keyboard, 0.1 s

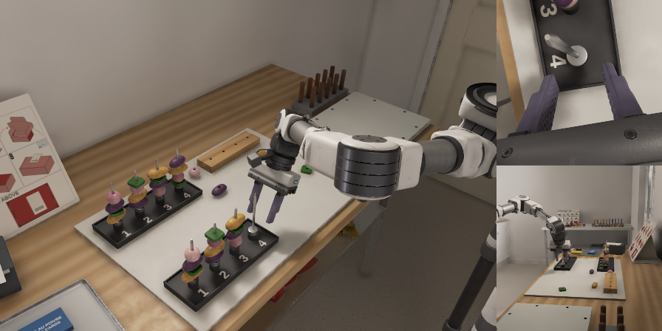R 65 742 841, -27 90 -34, -78 0 62, 46. Base. Camera 1643, 3 58 81, 100 -5 0

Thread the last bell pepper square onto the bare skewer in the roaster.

> d11 r1 w19 q2
